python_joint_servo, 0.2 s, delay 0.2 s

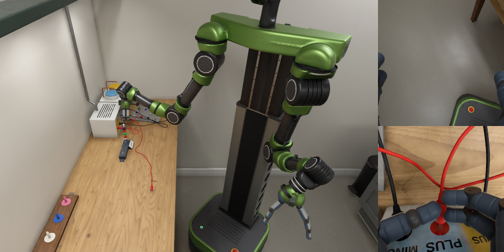R joints 74 21 87 -23 -89 -124, 215 -742 51, 17 8 -98, 66 73 18, 1, tips 0 -9 126, 12 9 129, -12 9 130. L joints 43 -17 144 45 -113 70, 362 359 153, 47 25 -85, 22 -96 -16, 126, tips 0 75 145, 12 -74 147, -12 -74 147. Torso joints 665. Base. Camera 1005 406 961, -64 -51 -58, -64 77 3
right.servo_j([1.288, 0.366, 1.526, -0.401, -1.546, -2.157])
right.gripper.move(0.001)
right.move_thumb(0.000, -0.009, 0.126)
right.move_index(0.012, 0.009, 0.129)
right.move_middle(-0.012, 0.009, 0.130)
left.servo_j([0.759, -0.303, 2.517, 0.792, -1.976, 1.217])
left.gripper.move(0.126)
left.move_thumb(0.000, 0.075, 0.145)
left.move_index(0.012, -0.074, 0.147)
left.move_middle(-0.012, -0.074, 0.147)
torso.move(0.665)
base.move(0.000, 0.000, 0.000)

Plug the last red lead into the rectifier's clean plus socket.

right.servo_j([1.284, 0.376, 1.510, -0.403, -1.532, -2.146])
right.gripper.move(0.000)
right.move_thumb(0.000, 0.012, 0.108)
right.move_index(0.012, -0.009, 0.117)
right.move_middle(-0.012, -0.011, 0.116)
left.servo_j([0.758, -0.303, 2.517, 0.791, -1.976, 1.217])
